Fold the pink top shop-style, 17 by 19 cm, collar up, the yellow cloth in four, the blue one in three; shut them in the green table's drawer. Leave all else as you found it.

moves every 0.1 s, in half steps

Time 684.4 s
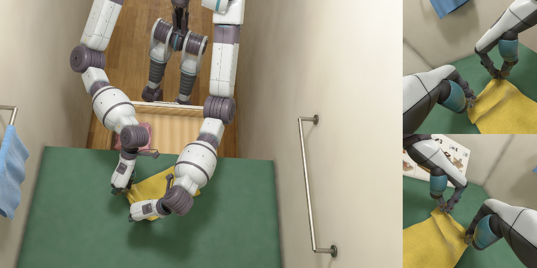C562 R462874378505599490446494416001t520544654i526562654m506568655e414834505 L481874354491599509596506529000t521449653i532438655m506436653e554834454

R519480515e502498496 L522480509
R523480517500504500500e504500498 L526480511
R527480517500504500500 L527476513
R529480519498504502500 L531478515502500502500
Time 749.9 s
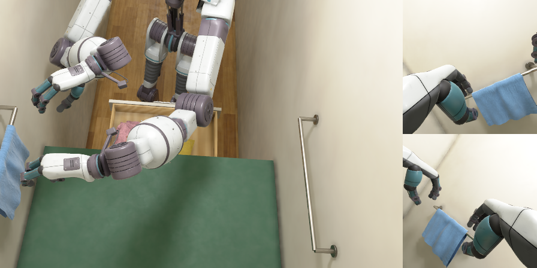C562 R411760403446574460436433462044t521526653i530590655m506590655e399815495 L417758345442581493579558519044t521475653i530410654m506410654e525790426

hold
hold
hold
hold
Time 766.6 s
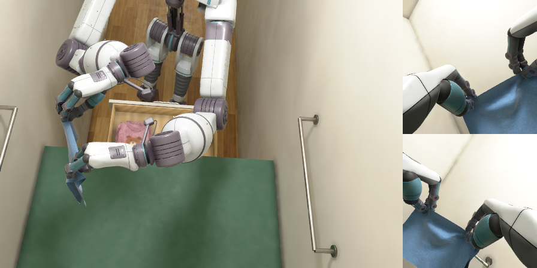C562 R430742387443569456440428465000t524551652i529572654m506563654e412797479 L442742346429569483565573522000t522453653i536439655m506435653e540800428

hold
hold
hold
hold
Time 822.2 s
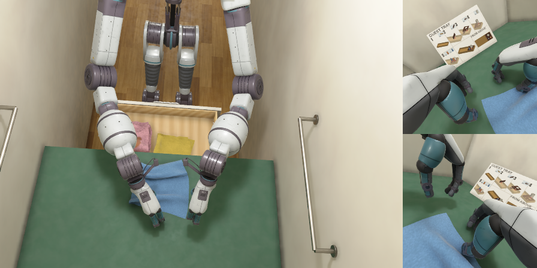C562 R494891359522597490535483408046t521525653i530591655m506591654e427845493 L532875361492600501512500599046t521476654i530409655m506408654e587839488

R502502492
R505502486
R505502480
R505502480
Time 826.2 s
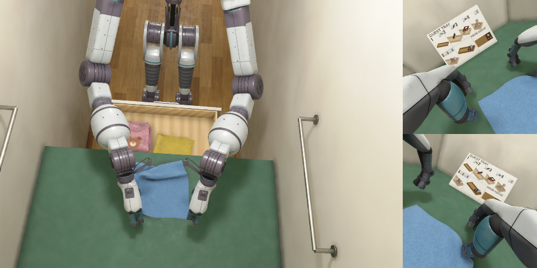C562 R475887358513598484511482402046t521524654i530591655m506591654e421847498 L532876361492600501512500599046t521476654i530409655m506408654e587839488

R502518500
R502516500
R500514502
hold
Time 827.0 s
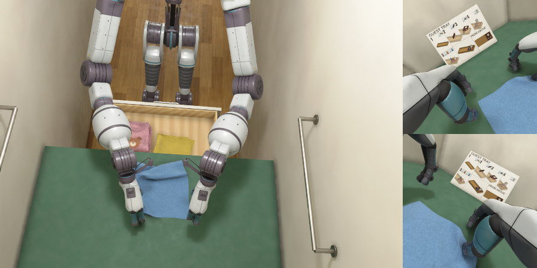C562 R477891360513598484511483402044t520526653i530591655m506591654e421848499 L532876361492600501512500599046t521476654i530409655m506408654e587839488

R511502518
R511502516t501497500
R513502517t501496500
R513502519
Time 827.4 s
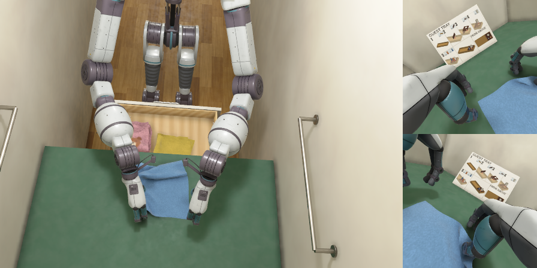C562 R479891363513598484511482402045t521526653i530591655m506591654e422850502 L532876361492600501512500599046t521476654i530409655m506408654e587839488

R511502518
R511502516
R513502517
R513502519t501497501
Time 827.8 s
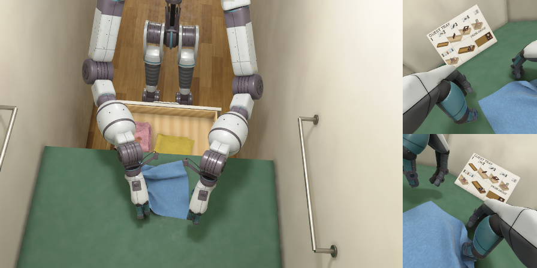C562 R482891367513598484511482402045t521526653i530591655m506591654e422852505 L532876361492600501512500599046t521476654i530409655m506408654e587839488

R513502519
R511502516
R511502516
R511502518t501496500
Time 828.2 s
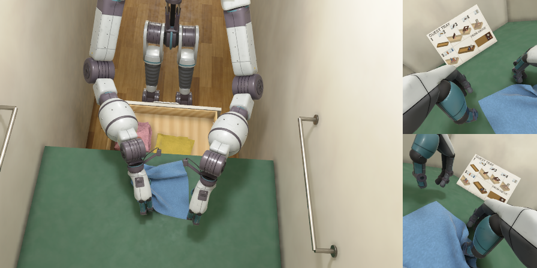C562 R484891371513598484511482402045t521526653i530591655m506591654e423854507 L532876361492600501512500599046t521476654i530409655m506408654e587839488

R513502519
R513502519
R510502512t501496501
R504502506
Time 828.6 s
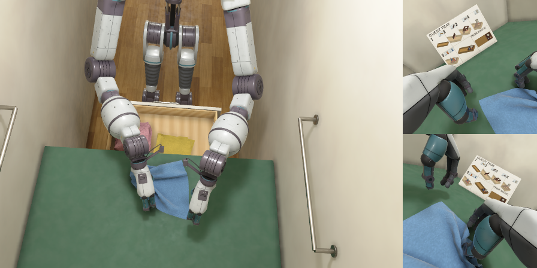C562 R487891375513598484511482402046t521524653i530591655m506591654e423855510 L532876361492600501512500599046t521476654i530409655m506408654e587839488

hold
hold
R498492498
R494482496t501497500
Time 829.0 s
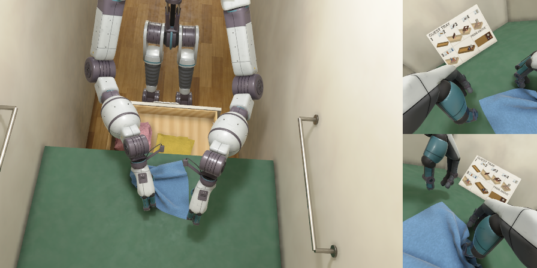C562 R487890375513598484511483402049t522522654i530591655m506591654e423855510 L532876361492600501512500599046t521476654i530409655m506408654e587839488

R490478494t501500500
R484482491t500502499
R480492487500502502500
R477498485500504504500t499502500
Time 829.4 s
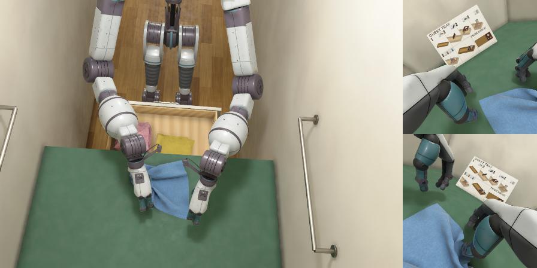C562 R483887373512598484511483402047t522524653i530591655m506591654e422854508 L532875361492600501512500599046t521476654i530409655m506408654e587839488

R479500487500506502500
R478502489
R488506494500502502500
R494512498
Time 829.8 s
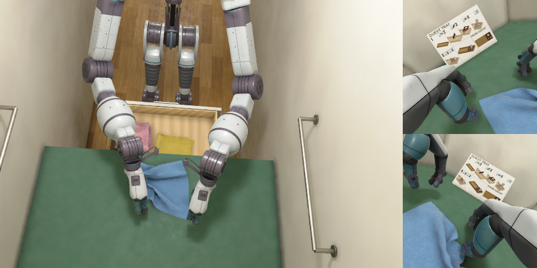C562 R479887370510598483508483402046t521524653i530591655m506591654e421853507 L532875361492600501512500599046t521476654i530409655m506408654e587839488

R500514500
R500516500
R500514498
R500512500
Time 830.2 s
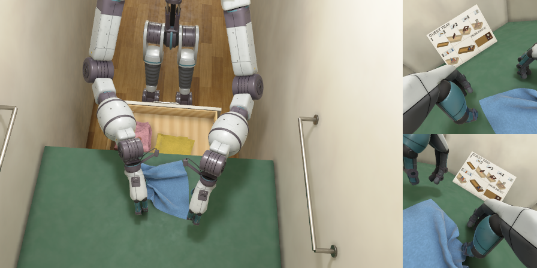C562 R479890370510598483508483402046t521524653i530591655m506591654e422854508 L532876361492600501512500599046t521476654i530409655m506408654e587839488

R500508500
hold
R494504490
R491504482500498500500e491488486
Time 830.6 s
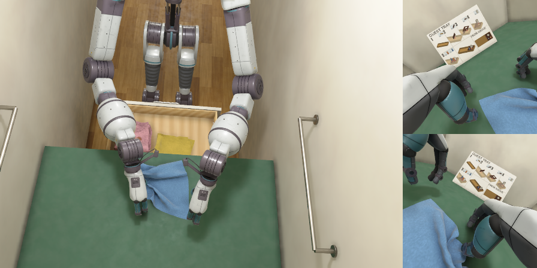C562 R479891369510598484508483402048t522523654i530591655m506591654e422853507 L532876361492600501512500599046t521476654i530409655m506408654e587839488

R487504475
R485504473498498500500t499503499
R487504473
R487504475498498500500t498505499
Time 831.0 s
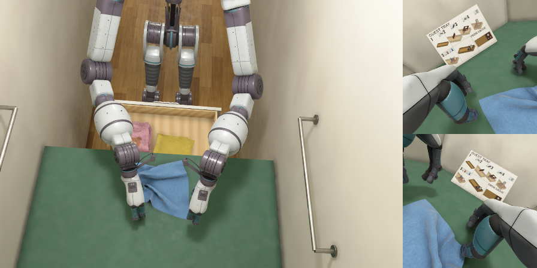C562 R476891364510598484510483402048t522523653i530591655m506591654e421850503 L532876361492600501512500599046t521476654i530409655m506408654e587839488

R485504473
R485504473498498500500t498505500
R487504475
R487504475498496500500t498504500
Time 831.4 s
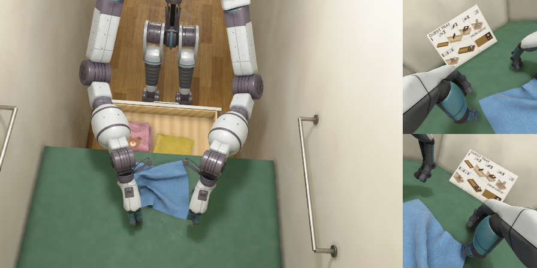C562 R474891359511598484511483402046t522525653i530591655m506591654e420848499 L532875361492600501512500599046t521476654i530409655m506408654e587839488

R487504475
R487504475
R489504476498498500500
R489504474
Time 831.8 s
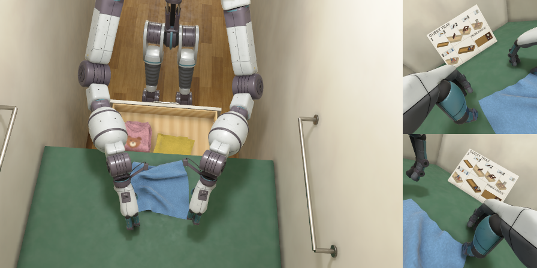C562 R471891354511598484513483402046t521525653i530591655m506591654e420845495 L532876361492600501512500599046t521476654i530409655m506408654e587839488

R487504473498498500500
R487504475500498500500
R489504476
R491502478498498500500
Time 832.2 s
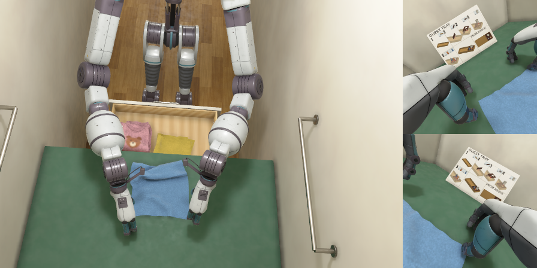C562 R469891349511598485514484402046t521525653i530591655m506591654e420842491 L532875361492600501512500599046t521476654i530409655m506408654e587839488

R495492486 L496504500
R498482494498498500500 L492506502
R502476500500500500500t501499500 L490506502
R502474504502500500500t501498500 L490506504
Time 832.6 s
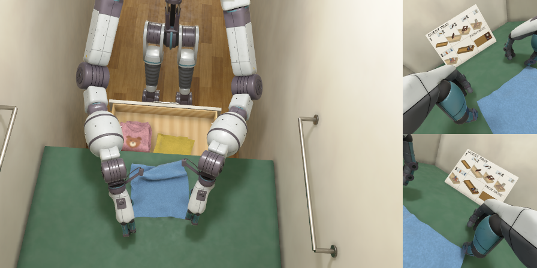C562 R468888348511598485515483403044t520527653i530591655m506591654e420840489 L530876361492600501512500599046t521476654i530409655m506408654e587840488

R506478510506502502500 L488510506498498498500e498502502
R505482514510502504500 L486512505
R507482522512502504500 L486512503500500498500
R505484530514502505500 L486512503500500498500
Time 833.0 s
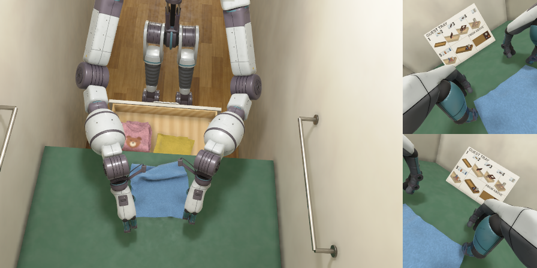C562 R469883352508599492513491401046t521525653i530591655m506591654e420839489 L527879362493600500511500599046t521476654i530409655m506408654e586840489

R507490534512502504500 L486510503
R507492536510502502500 L488508506500500498500
R507496536510502502500 L490508504
R505498530508502502500 L492508504500498498500
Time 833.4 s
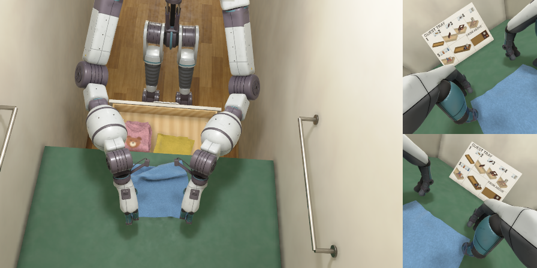C562 R470881360506600499512498401046t521525653i530591655m506591654e418841491 L525881362495600500511500599046t521476654i530409655m506408654e584841489

R503500518506500502500
hold
hold
hold
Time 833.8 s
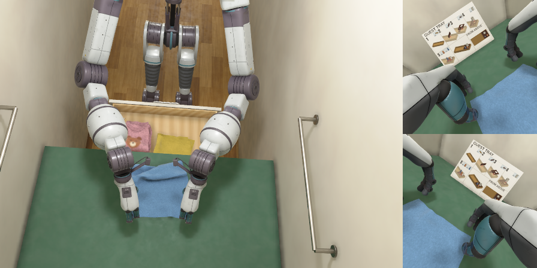C562 R471881362505600500512500401046t521525653i530591655m506591654e418841491 L525881363495600500510500599046t521476654i530409655m506408654e583841489

R500506504 L498508502
R500512506500502500500 L496512506
R500516508498502500500 L496516508498500500500
R500516508 L498516508
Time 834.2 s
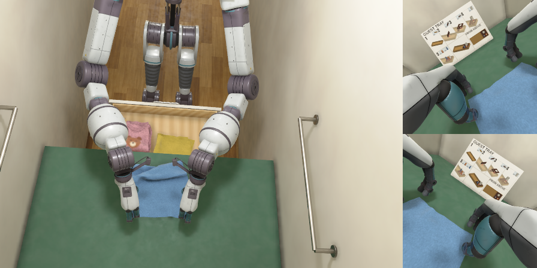C562 R471883363505600500511499401046t521525653i530591655m506591654e418842493 L524883364495600500510501599046t521476654i530409655m506408654e583842490

R498518508498500502500 L498520506498498498500
R498522508498502502500 L498520504498498498500
R500524506 L498522504
R500522502 L500522504498498500500
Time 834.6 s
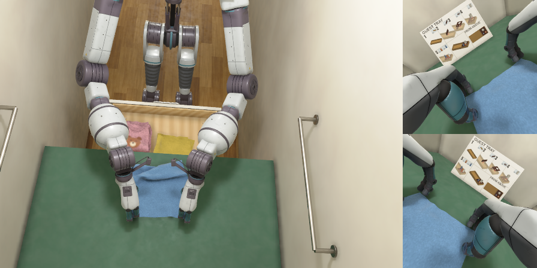C562 R470888365504600499510498401046t521525653i530591655m506591654e418844495 L523888365496600498509502600046t521476654i530409655m506408654e582844492

R500518500 L500522502
R500520502e498502502 L500520502
R500518502e498502502 L498516500
R500514500e500502502 L498514500
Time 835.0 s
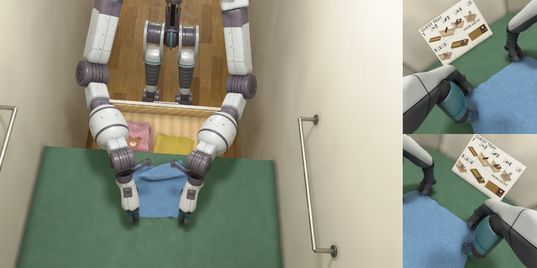C562 R470892365504600499510498401046t521525653i530591655m506591654e418845496 L524892365496600498509502600046t521476654i530409655m506408654e582845494

R500508500e500502500
Re500502502
hold
Rt501499500 Lt501500500
hold
L500508498498500500500
Rt501498501 Lt502500500
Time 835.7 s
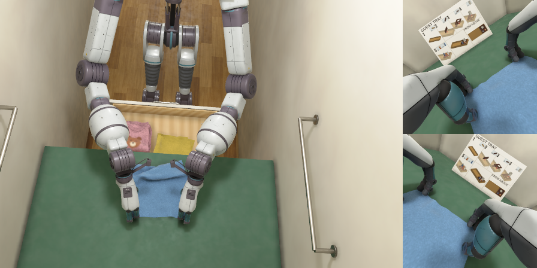C562 R470892365504600499510499401045t521526653i530591655m506591654e418845496 L523892365496600498509502600046t521475653i530409655m506408654e581845493

hold
Rt500500501i500497500m500499500 Lt501498500i500502500m500501501
Rt500504500i500494500m500495500 L500506500t501495500i500506500m500504500
R502506500t500505500i500494500 L500506502m500505500
R500506502i500494500m500495500 Li500506500m500505500
R500506502t501505500i500494500m500495500 L500506500t501496500i500506500m500505500
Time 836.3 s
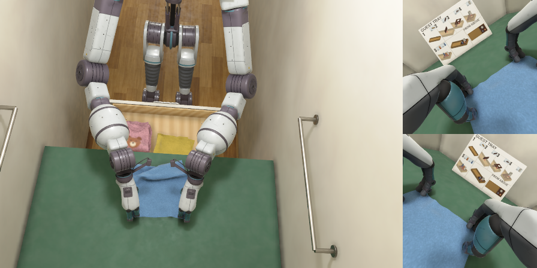C562 R470892365504600499510499401038t520528653i530585655m506587654e418845496 L523892366496600498509502600039t520473653i530415655m506412654e582846494

Rt501505500i500494500m500495500 L500506500t501496500i500506500m500505500
R500506500t501505500i500494500m500495500 L502506500t501495500i500506500m500505500
R500506502t501502500i500494500m500495500 L502506500t501495500i500506500m500505500
R500508502i500494499m500495500 L500508502t501494500i500506500m500505500
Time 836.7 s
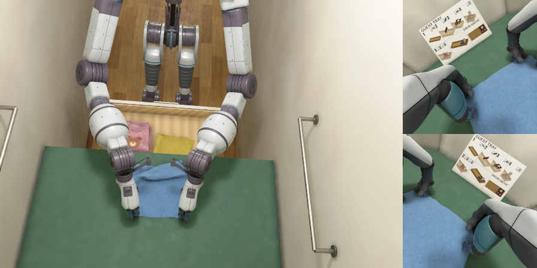C562 R470892366504600499510499401028t521531654i530577655m506580654e418845497 L523892366496600498509502600029t521470653i530423655m506419654e582846494

R500508502i500493499m500495500 Lt501494500i500506500m500505500
Ri500494500m500495500 L502508500t501493500i500506500m500505500
R500506502m500495500 L502508502t501498500i500506500m500505500
R500506504i500495500m500495500 L502508502i500507500m500505500
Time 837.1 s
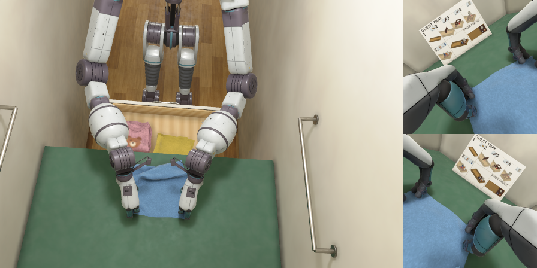C562 R470892366504600499510498401021t521532653i530571655m506574654e417845497 L523892367496600498509502600019t520467654i530430655m506425655e582846495

R500506504i500493499m500495500 Li500507499m500505500
R500506504i500492499m500495500 L502506502i500507499m500505500
Ri500492499m500495500 Li500505499m500505500
R500504502500500502500i500493499m500495500 Lm500505500
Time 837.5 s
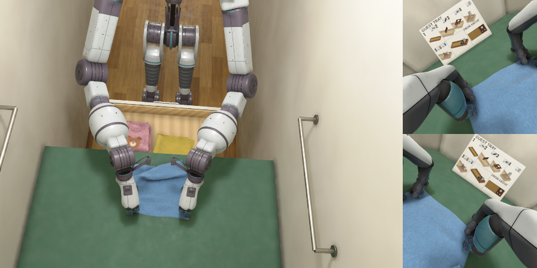C562 R470892367504600498510498401012t521534653i530565655m506568655e417846498 L524892367496600498509503600011t521466653i530438655m506431655e583846495

Rt500497500m500495500 L500504500m500506500
Rm500495500 Lm500506500
Rt500505500i499497499m500499499 Lt501496499m500501499
Rt501516497i499491496m501496497 Lt501485497i499506498m500503498
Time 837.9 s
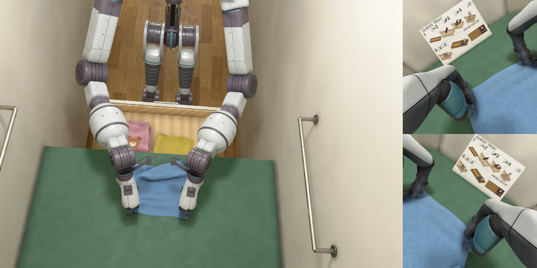C562 R470892367503600498510498401009t521533653i530560654m506564655e417846498 L523892367496600497509503600008t521466653i530439654m506436655e583846495

Rt502526493i499486494m501493496 Lt502476494i499512495m501506496
Rt503526492i499486494m501492497 Lt503474492i499516493m501508496
Lt503479493m501507497
Rt503520493m500495498
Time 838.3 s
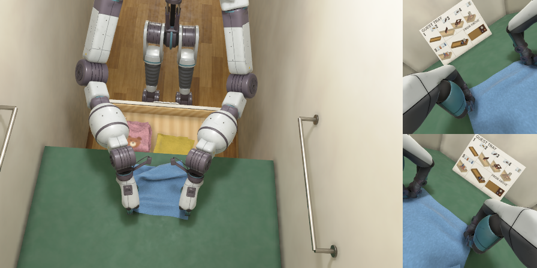C562 R470892367503600498510498401000t520543651i530555652m507559653e417846498 L524892367496600497509503600000t520454651i526441653m506442651e583847496

Rm500494498 Lt504480493m500504499
Rt504521493
Rt504522493 Lt505479492m500504498
Rm501494497 Li503514493m500501498
Li503511494
R500498500t504521493i500490495m500494497 L500498500t504480493i503508496m500500499
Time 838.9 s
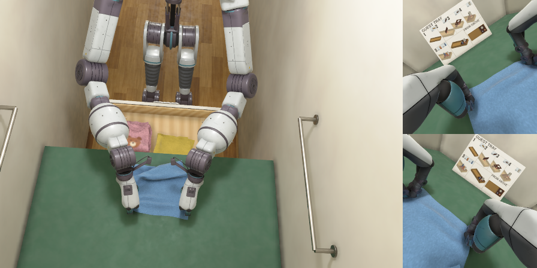C562 R470892367503600498510498401000t520543652i529555652m506558653e417846498 L524892367496600497509503600000t519454651i526441653m506443651e583847496

R500490500t502511497i500503501m499504500 L500488500t503492497i503503497m500492501
R500482498t501492501i500522504m499519502 L500480498t501513502i501485501m499478503
R500482498t502480501i501535503m500533502 L500484496502500500500t501524503i500474501m499472504
R500490498504500500500t502477502i501532501m500526501 L500492496504500500500t501526503i500474502m500473502
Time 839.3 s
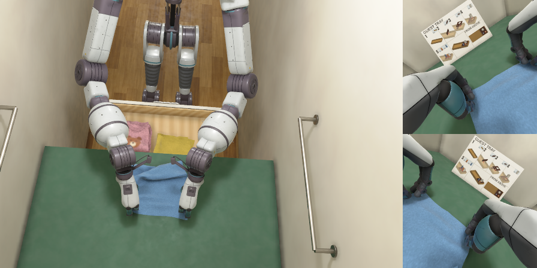C562 R470889367503600498510498401017t521537653i528574656m505576655e417845497 L524889367496600498509503600017t521461652i530427654m505422654e583846495

R500494496506500500500i502519499m501513499 L500494494506500498500t500517501i500481500m501485500
R500492494506500500500t500494500i502508499m500508499 L500492492506500498500i500490500m501492499
R500492494506500500500 L498490492506500500500
R500490494506500500500 L498492494508500500500
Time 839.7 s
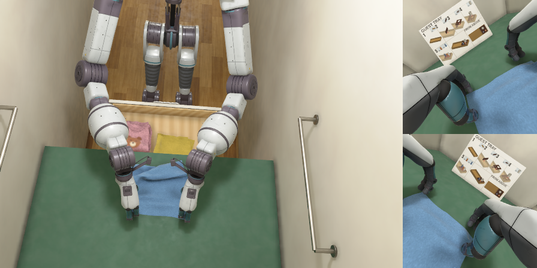C562 R470887366503600502510502401050t522522653i530594655m506593654e417843494 L524887366497600502509498600051t521478653i530407655m506406654e582844491

R500488494506500500500 L498488490508500498500i500499500
R500488494508500500500 L498486490506500498500
R500492494508500502500 L498490492506500500500
R500492494506500502500 L500492492506500500500
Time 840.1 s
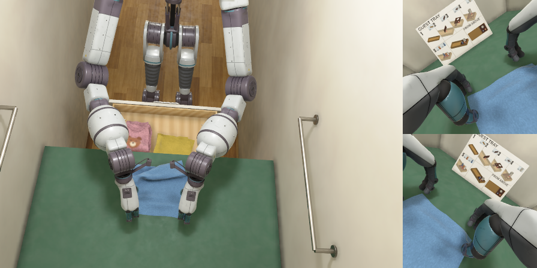C562 R470884365503600508510507401051t522522653i530594655m506594654e419841490 L523884364497600507509493599052t521478653i530406655m506406654e580841487

R500492496504500500500 L500492492506500500500
R500492496504500500500 L500494496506500498500
hold
L500498498500500500500
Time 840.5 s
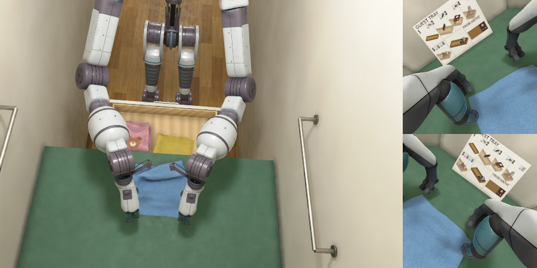C562 R470882364502599510510510401051t522522653i530594655m506594654e420839488 L523883363498599511509489599052t521478653i530406655m506406654e579839484

hold
hold
hold
hold
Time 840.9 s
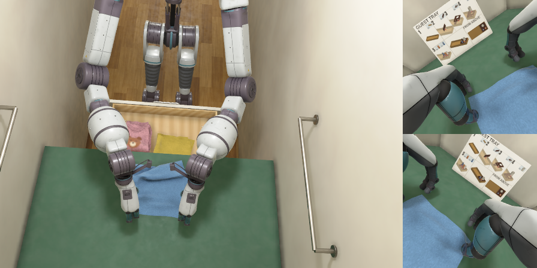C562 R470883364502599510510510401051t522522653i530594655m506594654e420839488 L523883363497599511509490599052t521478653i530406655m506406654e579839484

hold
hold
R498500500
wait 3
R502504506t500505500i500497500m500497500 L500506502t500496500i500504500m500503500
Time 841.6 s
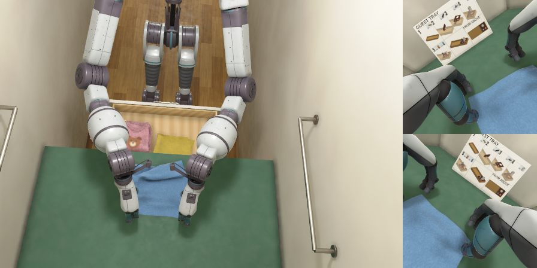C562 R470883364502599510510510401051t522522653i530594655m506594654e419839488 L523883363497599511509490599052t521478653i530406655m506406654e579839485

R502508512t500506500i500493500m500494500 L500510502500502498500t500495500i500505500m500504500
R501512516502500502500t500506500i500490500m500491500 L498512502m500504500
R501510514502498504500t500504500i500495500m500496500 L498512502502504498500t500495499i500503499m500501500
R501512514t500504500i500496500m500496500 L498514502502504496500t500499500i500501500
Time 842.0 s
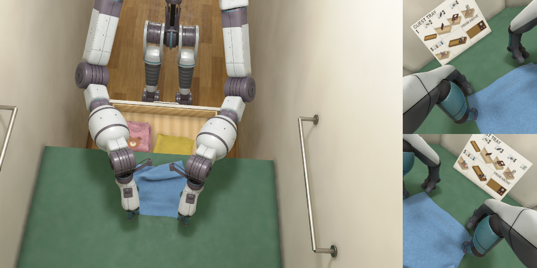C562 R470884367501599511511511401037t522528653i530585655m506586654e419840490 L523885363499599511510489599043t522473653i530411654m506410654e578839485

R501518514502498502500t500504500i500498500m500497500 L498518502t500499500i500502500m500501500
R502520510502498502500t500501500m500499500 L498518502500502498500t500495500i500504500m500502500
R502516504t500507499i500494499m500498500 L500518502500502498500t500501500i500499500m499500500
R502516502500500502500t499500500i500499500m500501500 L500514500500502498500m500501500
